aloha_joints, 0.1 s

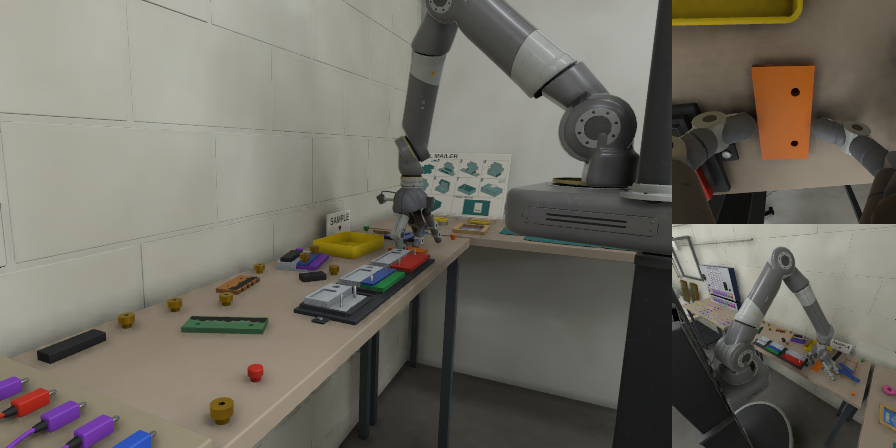R joints -15 40 -33 119 29 37 31, 508 -109 807, -1 -2 -100, 8 -100 2, 51, tips 0 -38 160, 30 124 157, 0 36 162, -30 125 157. Torso joints 737. Base. Camera -129 963 1085, 64 -75 -17, -76 -65 1
[-0.264, 0.693, -0.572, 2.082, 0.507, 0.645, 0.535, 0.34, 0.000, -0.038, 0.160, 0.030, 0.124, 0.157, 0.000, 0.036, 0.162, -0.030, 0.125, 0.157, 0.737, 0.000, 0.000, 0.000]

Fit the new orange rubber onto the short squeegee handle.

[-0.256, 0.702, -0.562, 2.080, 0.521, 0.633, 0.530, 0.34, 0.000, -0.039, 0.160, 0.030, 0.125, 0.157, 0.000, 0.037, 0.162, -0.030, 0.125, 0.156, 0.737, 0.000, 0.000, 0.000]
